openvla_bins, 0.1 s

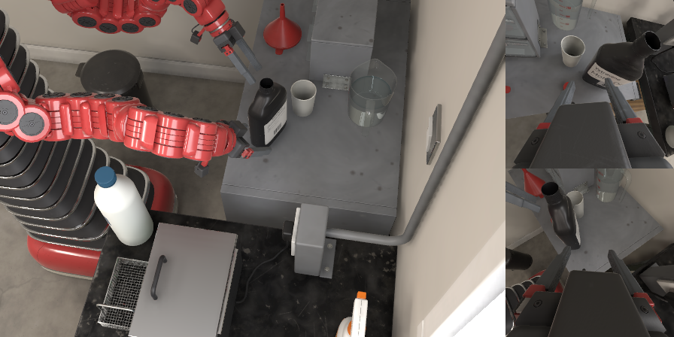R 4 -69 1362, 48 -5 88, 66 68 -32, 73. L 3 -247 1507, 57 71 42, -23 63 -74, 59. Camera 1351, -5 -48 -88

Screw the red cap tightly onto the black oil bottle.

125 123 142 131 129 118 233 128 128 133 127 117 120 187
